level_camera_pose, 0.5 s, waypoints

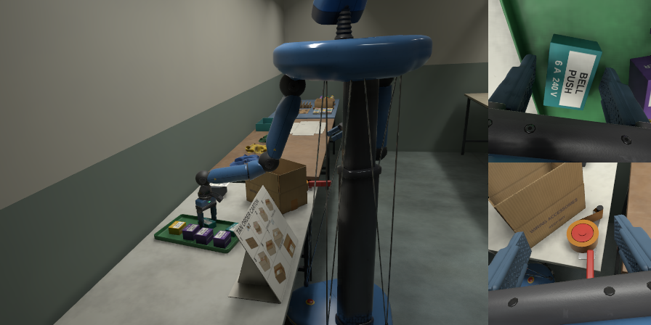R 464 525 2036, -89 45 -4, -5 -2 100, 94. L -232 811 1635, 0 100 0, -67 0 -74, 72. Base. Camera 850, -2 30 95, 100 7 0
R616631759411545496495498600094 L442703659500600500433500426072 B500500500

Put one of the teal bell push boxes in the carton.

L442703659500600500433500426046
